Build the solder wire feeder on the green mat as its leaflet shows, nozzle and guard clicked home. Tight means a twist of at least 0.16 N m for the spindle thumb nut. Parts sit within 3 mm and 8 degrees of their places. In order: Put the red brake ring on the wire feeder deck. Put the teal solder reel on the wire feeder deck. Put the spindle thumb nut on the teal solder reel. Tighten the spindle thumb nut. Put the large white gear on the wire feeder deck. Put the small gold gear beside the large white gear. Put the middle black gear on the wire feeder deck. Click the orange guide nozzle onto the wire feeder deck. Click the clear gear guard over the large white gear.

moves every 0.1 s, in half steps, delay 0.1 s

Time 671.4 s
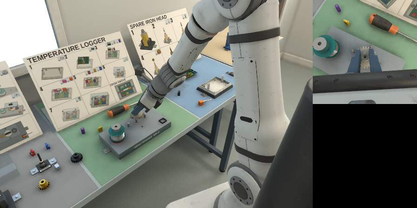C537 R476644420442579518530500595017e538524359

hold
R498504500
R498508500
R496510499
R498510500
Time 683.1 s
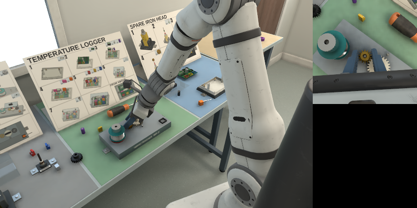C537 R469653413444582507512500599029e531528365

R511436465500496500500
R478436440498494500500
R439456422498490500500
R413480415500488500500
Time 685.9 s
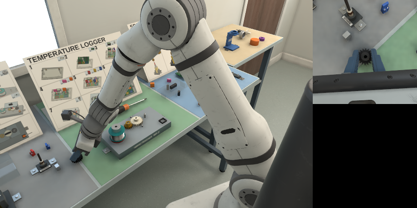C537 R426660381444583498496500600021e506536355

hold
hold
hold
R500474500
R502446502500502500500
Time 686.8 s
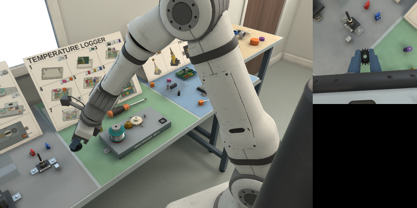C537 R429645384444583500501500600017e516529350

R597474581500534500500
R601490585500536498500
R603498586500538498500
R604502588500538498500
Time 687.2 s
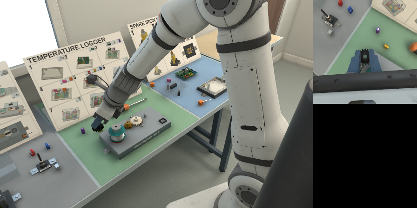C537 R448638399445583513523500597017e530523349

R607504586500538498500
R605504584500534498500
R596506577502528500500
R585512569502522500500
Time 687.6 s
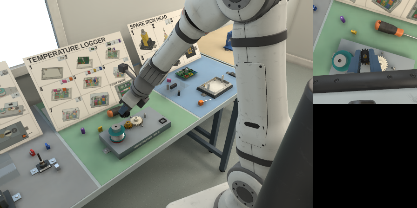C537 R469637416451583526547501588017e538522350

R563518552500516498500
R539522534500510498500
R520524517
R507524505
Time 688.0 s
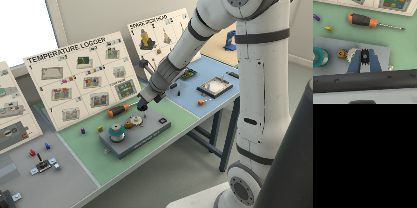C537 R483641427454583532557500582017e540523354

hold
R500506498
hold
hold
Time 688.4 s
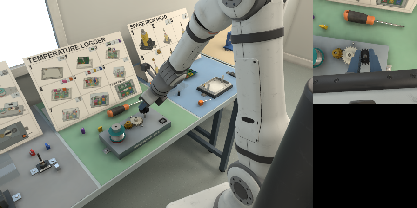C537 R484644428454583533558500582017e539524357

hold
R500504500
R500508500
R500512498
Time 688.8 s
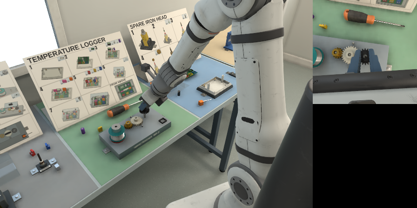C537 R484644428454583533558500582017e539524357

R500512498500502500500
R500512498
R500512500
R500510500
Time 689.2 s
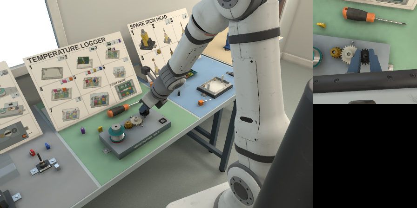C537 R484647427455583533559500581017e538524358

R500510500
R500512500
R500514500
R500512500
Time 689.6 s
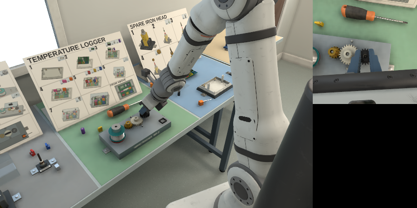C537 R484649428455583533559500581017e537525360

R500510500
R500510500
R500510498
R500506498
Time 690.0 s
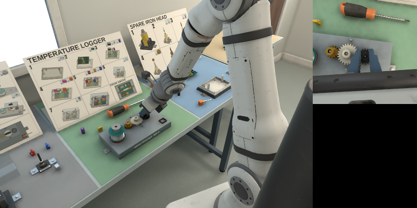C537 R484652428455583533559500581017e536526362

hold
hold
R500502500498500500513
hold
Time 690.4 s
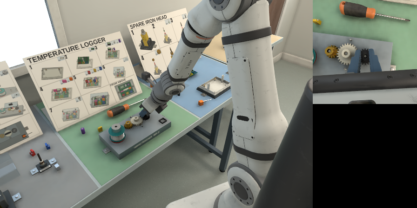C537 R484652428455583533559500581017e536526363

hold
hold
hold
hold
R511478492500494500500
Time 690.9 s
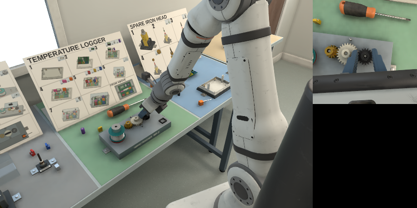C537 R484652428455583532559500581030e536527363

R524462485500484498500
R534460489499468496500
R536476499497452493500
R539488508495444491500
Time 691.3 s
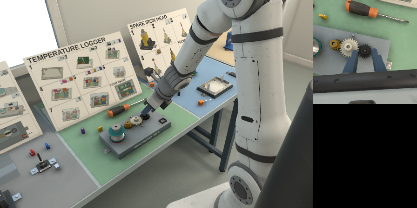C537 R488646425452584527549500587030e540524359

R539494508497442492500
R535496507499442492500
R533498509499442490500
R533500509499442490500
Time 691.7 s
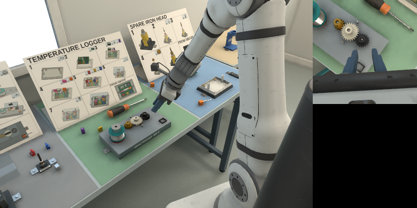C537 R496644427450587505509500600030e544525364

R531500511501442492500
R529500510501442492500
R529500510503442490500
R529502510503442490500
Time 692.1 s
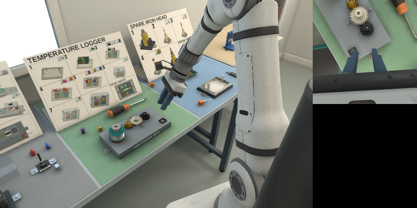C537 R502644429458589486468500595030e544529371

R529502510503442492500
R529500510505444495500
R529500512505444495500
R529500512507442495500
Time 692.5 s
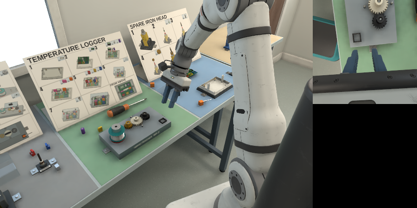C537 R508645431471592473432500573030e543532377

R526502514507442495500
R526502514507442495500
R526500514509442495500
R528502514508444497500
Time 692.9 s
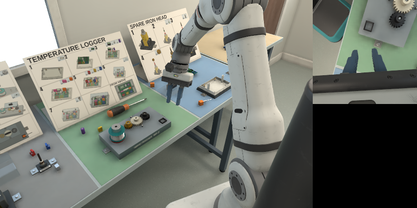C537 R514645434487594469408500539030e541534380

R528500514508444497500
R526500516508442499500
R524500516508442499500
R526500516508442501500
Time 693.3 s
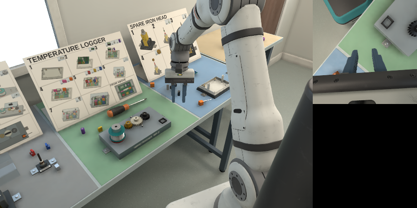C537 R520645437500596472400500498030e540535381

R526502518508444501500
R526502518508444501500
R526500518508442503500
R526500518507442505500
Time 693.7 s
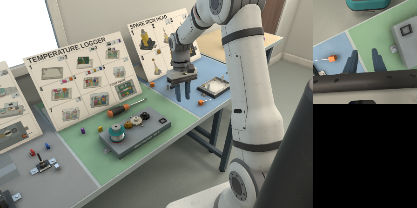C537 R525645441509597480409500458030e540534380

R524500518507442505500
R524500518507442505500
R524500518505444505500
R525500520505444505500
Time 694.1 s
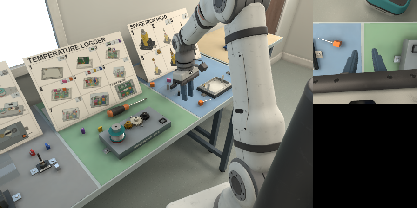C537 R530646444512599489435500424030e542533378

R525502520503442507500
R526502518503442508500
R525502520503442508500
R527502520503442507500
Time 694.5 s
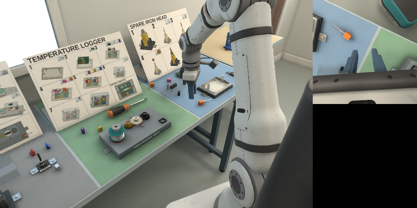C537 R536646448509599496471499404030e545532377

R527504520501442506500
R531508521499442508500
R533510523499444508500
R531518521499450506500
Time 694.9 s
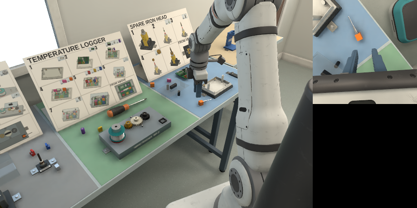C537 R542647453504600500513500401030e549532379

R526524518499458504500
R515518510499476504500
hold
R500500500500500500500
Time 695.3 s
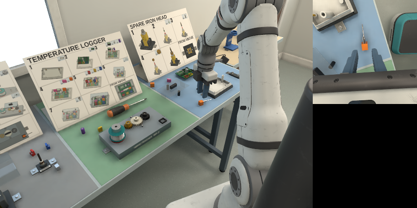C537 R547651456500600500541500409030e552535383

hold
R500502500
R498518498500498500500
R496536497
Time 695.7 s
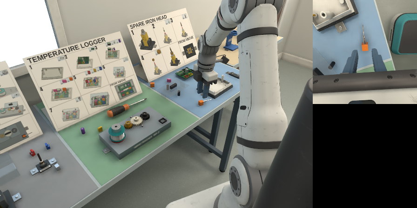C537 R547651456500600500541500409030e552535383

R496544499
R498540500
R500530500
R500520500
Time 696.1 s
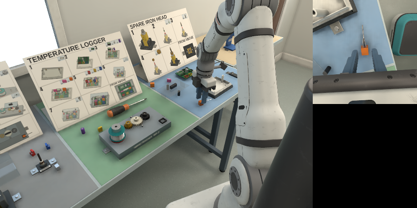C537 R546659456500600500542500409030e551538387

R500510500
R500502498
hold
R500498500500500500470
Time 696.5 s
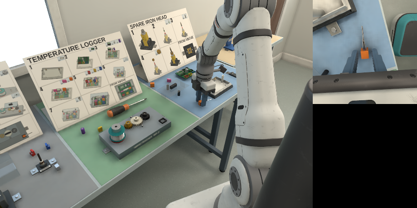C537 R546662456500600500542500409030e551539389

hold
R500500500
hold
hold
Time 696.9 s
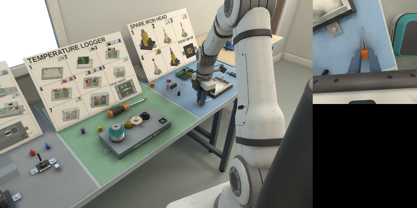C537 R546662456500600500542500409015e551539389

hold
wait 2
R500476500
R498450498
R486424486500496500500
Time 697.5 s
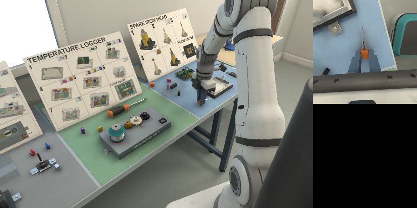C537 R546659456500600500542500409015e551538388

R468418473500492500500
R440432453500486500500
R421454434500484500500
R410474424500482500500
